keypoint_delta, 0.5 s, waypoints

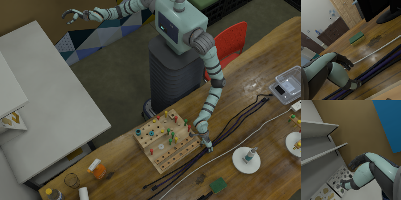R -550 1229 1283, -80 23 -55, -59 -15 80, 42, tips 13 12 104, 18 67 105, 3 67 105. L 303 1744 636, -10 99 -10, -68 0 73, 41, tips 13 -12 104, 18 -66 105, 3 -66 105. Base. Camera 1809, -2 87 50, 100 3 0

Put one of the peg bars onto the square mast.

R500500500503501496497499503i500500500m500500500 L490517499502499500490499502t500499500i500501500m500501500 B500500500
